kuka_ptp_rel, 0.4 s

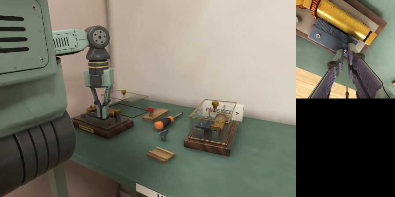R joints -85 103 78 113 74 96 -52, 616 197 897, 0 0 -100, 38 -93 0, 8. Torso joints 594. Base. Camera 80 -282 1143, 84 47 -28, 48 -88 -3

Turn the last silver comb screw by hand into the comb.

PTP_REL {A1 0.29, A2 -2.00, A3 -1.23, A4 -0.63, A5 1.54, A6 2.13, A7 51.60}
GRIP(7.0)
SET_torso({t1 -0.9})
